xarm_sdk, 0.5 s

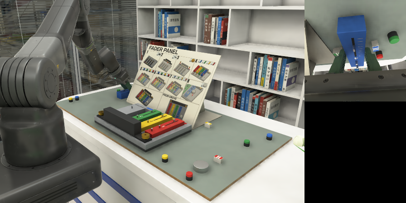R 680 442 46, 57 0 -82, 1 100 0, 39. Base. Camera -122 -640 465, 63 70 -34, 74 -67 -1
arm.set_servo_cartesian([680.2, 441.9, 45.7, 179.7, 34.8, 179.0])
arm.set_gripper_position(305)
base.move(0.0, 0.0, 0.0)

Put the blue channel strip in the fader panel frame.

arm.set_servo_cartesian([679.4, 442.1, 96.3, 179.5, 35.0, 178.9])
arm.set_gripper_position(0)
